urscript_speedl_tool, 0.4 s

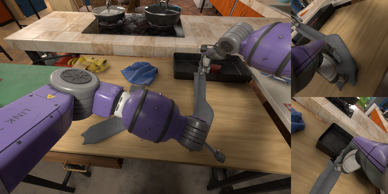R 265 372 489, -1 100 -3, 9 3 100, 0, tips 15 38 125, 22 51 126, 4 49 126, -13 47 121. L 189 489 218, 0 100 0, -59 0 -81, 36, tips 15 -21 124, 21 -72 125, 4 -72 125, -13 -72 122. Base. Head 0 49. Camera 1305, 0 75 66, 100 0 0

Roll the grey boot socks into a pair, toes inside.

speedl(in_tool([0.000, 0.000, 0.000, 0.00, 0.00, 0.00]), a=5) # right
rq_move(255) # right
set_thumb([0.000, 0.000, 0.000]) # right
set_index([0.000, 0.000, 0.000]) # right
set_middle([0.000, 0.000, 0.000]) # right
set_ring([0.000, 0.000, 0.000]) # right
speedl(in_tool([0.000, -0.012, -0.001, 0.00, 0.00, 0.00]), a=5) # left
rq_move(194) # left
set_thumb([0.000, -0.010, 0.000]) # left
set_index([0.000, 0.010, 0.000]) # left
set_middle([0.000, 0.012, 0.000]) # left
set_ring([0.000, 0.015, 0.000]) # left
set_base([0.000, 0.000, 0.000])
set_head([0.00, 0.00])
